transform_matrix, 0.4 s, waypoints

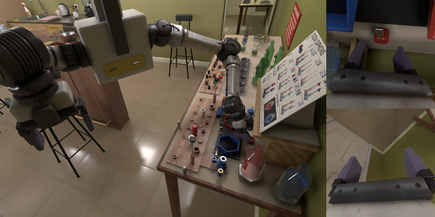R 567 -253 485, 0 0 -100, 0 100 0, 94. L 541 431 50, 54 29 -79, -48 88 0, 62. Base. Camera 910 -150 751, -71 28 -65, 44 89 -10
right matrix: -1.000 0.001 0.001 0.567 0.001 1.000 0.000 -0.253 -0.001 0.000 -1.000 0.485; gripper: 0.094
left matrix: -0.695 -0.478 0.538 0.541 -0.378 0.878 0.293 0.431 -0.612 0.000 -0.791 0.050; gripper: 0.062
base: 0.000 0.000 0.000

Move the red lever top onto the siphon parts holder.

right matrix: -1.000 0.001 0.000 0.567 0.001 1.000 0.001 -0.253 0.000 0.001 -1.000 0.486
left matrix: -0.695 -0.477 0.538 0.543 -0.376 0.879 0.293 0.432 -0.613 0.001 -0.790 0.046
